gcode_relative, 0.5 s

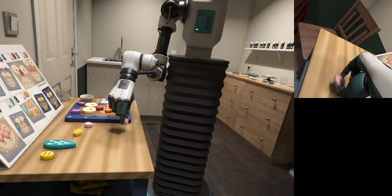R 504 -257 51, 0 0 -100, 100 0 0, 10, tips 15 28 125, 15 63 126, 6 44 68, -9 40 60, -21 39 55. Base. Camera 1055 -88 305, -95 -16 -28, -20 98 9

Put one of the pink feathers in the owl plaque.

G91 G1 X-90.0 Y-52.2 Z7.9 A-0.1 B-0.1 C28.4 S0.0
M100 (middle) 0.1 0.1 -3.8
M100 (ring) 0.2 0.9 -2.6
M100 (little) -0.5 1.3 -2.2
